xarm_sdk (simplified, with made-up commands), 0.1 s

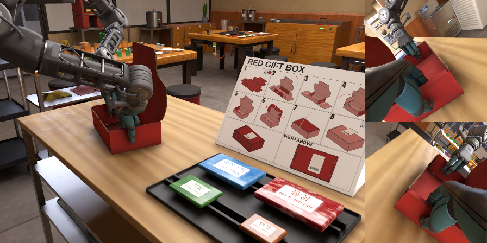R 220 -356 862, 9 1 -100, -25 97 -2, 5, tips 17 39 124, 23 59 123, 6 59 122, -10 44 55. L 172 -118 869, 6 -15 -99, -20 97 -16, 18, tips 15 -32 123, 24 -65 126, 6 -65 125, -10 -44 55. Base. Camera 156 -1242 1262, 23 90 -37, 97 -25 -1
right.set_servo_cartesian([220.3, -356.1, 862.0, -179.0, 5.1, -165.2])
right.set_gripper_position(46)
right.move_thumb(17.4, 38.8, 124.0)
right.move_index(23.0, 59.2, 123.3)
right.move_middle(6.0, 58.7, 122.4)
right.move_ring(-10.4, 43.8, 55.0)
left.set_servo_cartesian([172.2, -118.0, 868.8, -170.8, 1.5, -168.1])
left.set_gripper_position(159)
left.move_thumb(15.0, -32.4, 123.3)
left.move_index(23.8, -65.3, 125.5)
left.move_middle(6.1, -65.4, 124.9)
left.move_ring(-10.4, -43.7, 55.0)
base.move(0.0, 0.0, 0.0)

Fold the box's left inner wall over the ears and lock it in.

right.set_servo_cartesian([219.5, -357.6, 852.7, -179.6, 3.7, -166.1])
right.set_gripper_position(0)
right.move_thumb(17.2, 57.3, 116.8)
right.move_index(22.4, 55.9, 122.8)
right.move_middle(5.8, 56.0, 121.2)
right.move_ring(-10.3, 42.8, 56.3)
left.set_servo_cartesian([172.9, -114.3, 857.1, -176.4, 1.2, -167.2])
left.set_gripper_position(26)
left.move_thumb(15.0, -36.0, 122.3)
left.move_index(23.9, -63.8, 125.2)
left.move_middle(6.1, -63.6, 124.3)
left.move_ring(-10.2, -43.0, 55.8)
base.move(0.0, -0.1, 0.0)
